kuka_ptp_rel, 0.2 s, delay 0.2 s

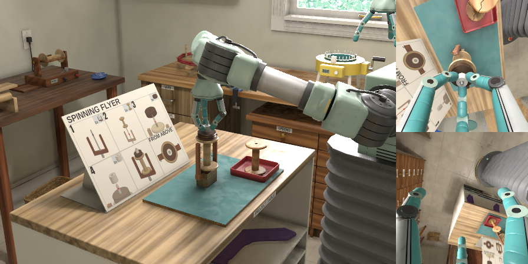R joints 7 126 17 105 -92 125 68, 306 -424 413, 0 0 -100, 0 100 0, 142, tips 0 -82 147, 71 41 147, -71 41 147. L joints 112 29 -110 82 -101 101 -140, 561 180 207, -1 0 -100, -92 -39 1, 18, tips 0 16 146, 14 -8 146, -16 -8 147. Torso joints 409. Base. Camera -394 1289 745, 62 -70 -36, -75 -67 0

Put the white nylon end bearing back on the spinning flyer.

L: PTP_REL {A1 1.90, A2 -0.33, A3 -0.04, A4 -0.78, A5 0.71, A6 1.92, A7 -1.46}
L: GRIP(32.7)
L: SET_thumb({thumb_x 0.0, thumb_y 6.5, thumb_z 0.0})
L: SET_index({index_x 5.4, index_y -2.6, index_z -0.1})
L: SET_middle({middle_x -5.1, middle_y -2.7, middle_z -0.1})
